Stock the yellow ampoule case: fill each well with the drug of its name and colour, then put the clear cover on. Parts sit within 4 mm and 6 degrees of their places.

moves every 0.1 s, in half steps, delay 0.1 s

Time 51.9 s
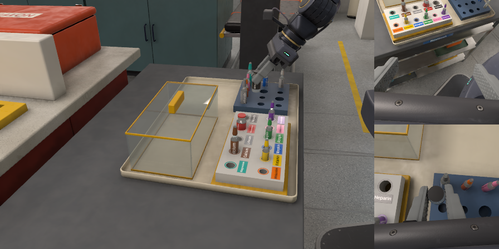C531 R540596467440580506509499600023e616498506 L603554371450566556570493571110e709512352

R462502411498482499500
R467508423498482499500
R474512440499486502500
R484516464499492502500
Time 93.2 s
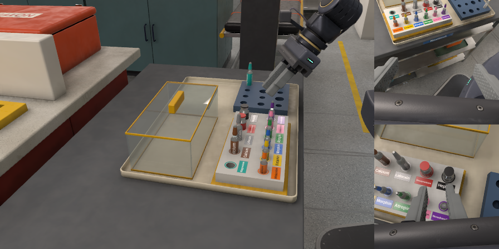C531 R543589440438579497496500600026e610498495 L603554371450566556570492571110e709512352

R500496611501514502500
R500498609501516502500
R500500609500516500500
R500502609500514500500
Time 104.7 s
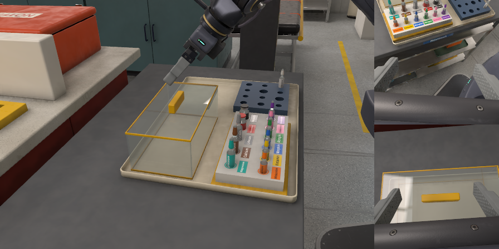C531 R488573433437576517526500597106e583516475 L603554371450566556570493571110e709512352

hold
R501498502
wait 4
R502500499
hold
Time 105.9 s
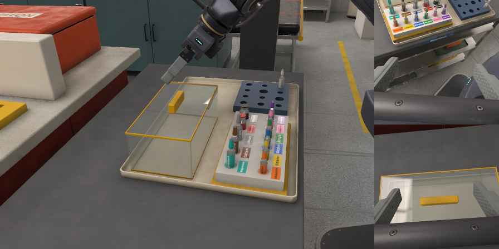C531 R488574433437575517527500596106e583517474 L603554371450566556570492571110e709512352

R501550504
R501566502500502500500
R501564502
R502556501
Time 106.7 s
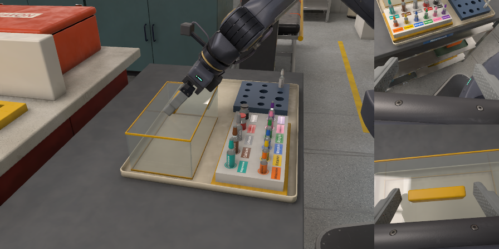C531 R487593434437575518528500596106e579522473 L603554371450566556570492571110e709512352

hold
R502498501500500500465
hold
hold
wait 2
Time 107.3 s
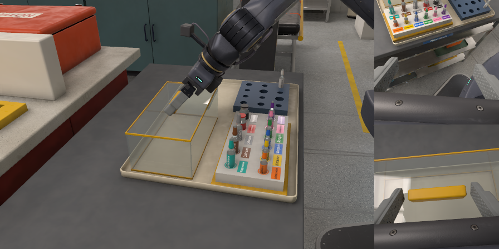C531 R487593434437575518528500596090e579522473 L603554371450566556570492571110e709512352

hold
hold
R501498502
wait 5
R501498504
hold
hold
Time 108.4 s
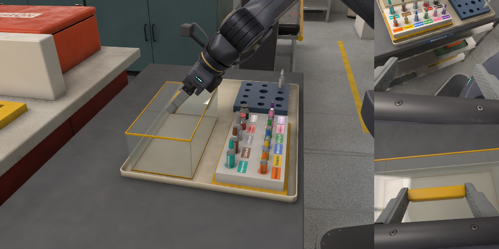C531 R487593434437575518528500596080e579522473 L603554371450566556570492571110e709512352

hold
R502484501
R502468501
R502442501
R504422501
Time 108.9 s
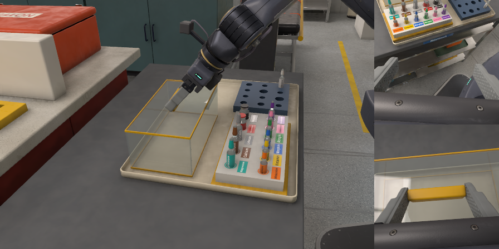C531 R487591434437576518528500596080e579521473 L603554371450566556570492571110e709512352

R504404499
R509398497
R535410488
R563432477
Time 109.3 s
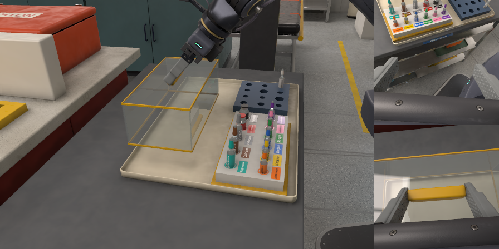C531 R488572434437576518528500596080e583517475 L603554371450566556570492571110e709512352

R583454469
R591474467
R599484463
R598488465
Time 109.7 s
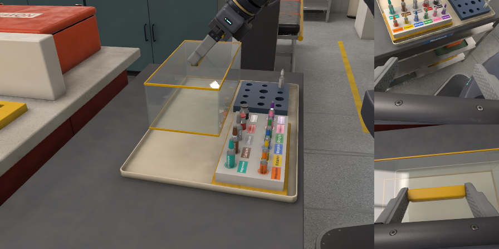C531 R504562427437575518528500596080e592508476 L603554371450566556570492571110e709512352

R596492464
R589496468
R575498475
R561500479
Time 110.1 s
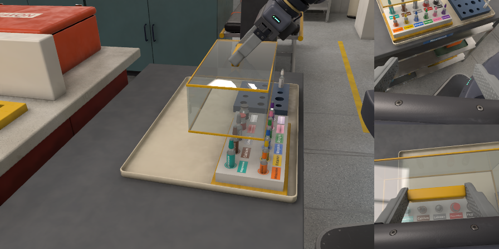C531 R524561420437575518528500596080e600502475 L603554371450566556570492571110e709512352

R540506487
R523510492
hold
hold
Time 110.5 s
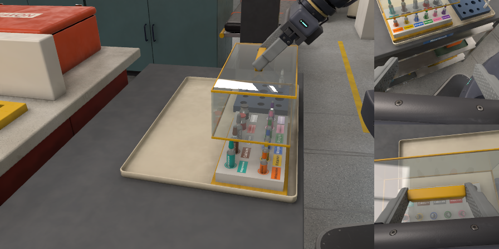C531 R533562416437575518528500596080e603500474 L603554371450566556570492571110e709512352

hold
R501510502
R502526501
R501546502
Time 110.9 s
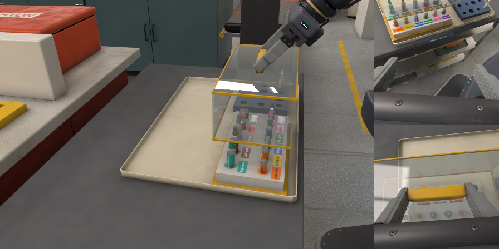C531 R533564416437576518528500596080e603500474 L603554371450566556570492571110e709512352

R501558502
R503558503
R504552501
R504536501
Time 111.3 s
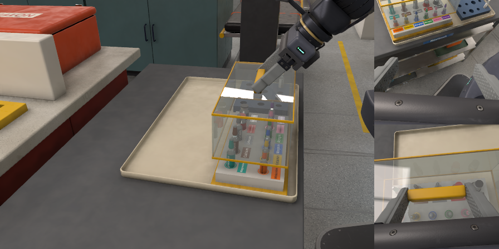C531 R533577416437575518528500596080e599503471 L603554371450566556570492571110e709512352

R503520503
R503508503
hold
hold
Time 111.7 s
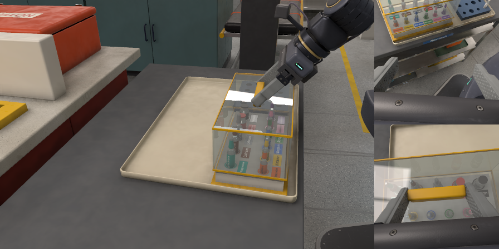C531 R533582416437576518528500596080e598504471 L603554371450566556570492571110e709512352

hold
R502498501
R502502501
R502506501
R504510501
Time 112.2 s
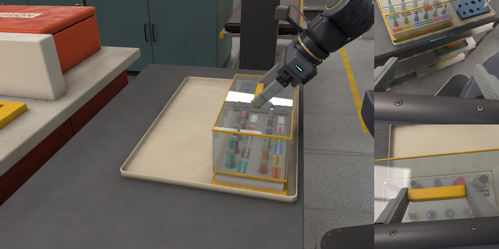C531 R533583416437576518528500596080e598504470 L603554371450566556570492571110e709512352

R504516501
R502520501
R502518501
R503514503
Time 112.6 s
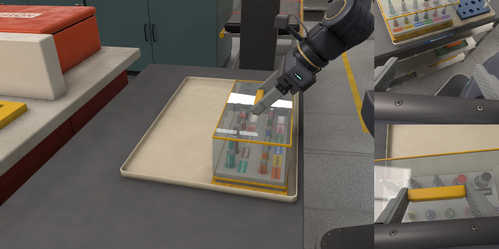C531 R533587416437576518527500596080e596505469 L603554371450566556570492571110e709512352

R503508503
R501504502
R502502501
hold
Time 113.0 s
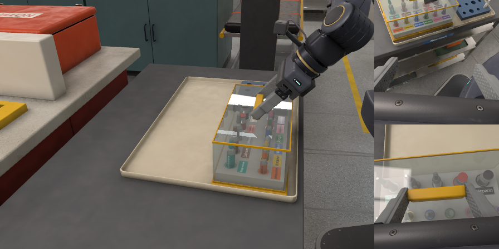C531 R533589416437575518528500596080e596506468 L603554371450566556570492571110e709512352

hold
R501496502
hold
hold
hold
R502498501500500500520
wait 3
R501498502
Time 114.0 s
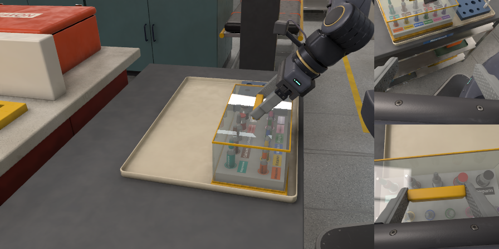C531 R533589416437575518528500596080e596506468 L603554371450566556570492571110e709512352

hold
hold
R504490501
R508476500
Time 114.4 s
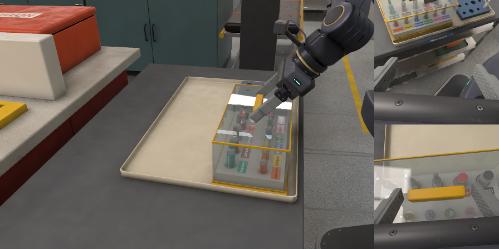C531 R533589416437576518527500596100e596506468 L603554371450566556570492571110e709512352

R520452498
R533434493
R548426487
R559428484
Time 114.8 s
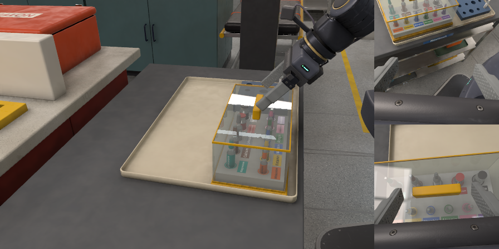C531 R537580415437576518527500596100e600502471 L603554371450566556570492571110e709512352

R561438485
R554452487
R541468489
R526480495
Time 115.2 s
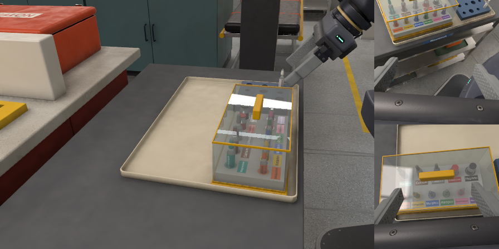C531 R549567412437575518527500596100e607498472 L603554371450566556570492571110e709512352

R515488498
R506496502
hold
hold
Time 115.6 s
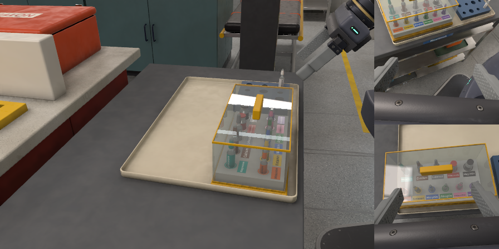C531 R552564411437576518527500596100e609497472 L603554371450566556570492571110e709512352

hold
hold
hold
hold
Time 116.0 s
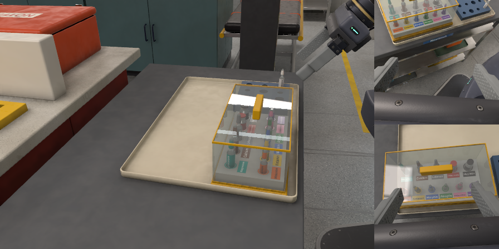C531 R552564411437576518528500596100e609497472 L603554371450566556570493571110e709512352

hold
hold
hold
hold
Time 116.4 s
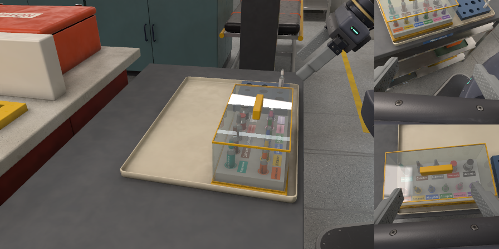C531 R552564411437576518528500596100e609497472 L603554371450566556570493571110e709512352

done
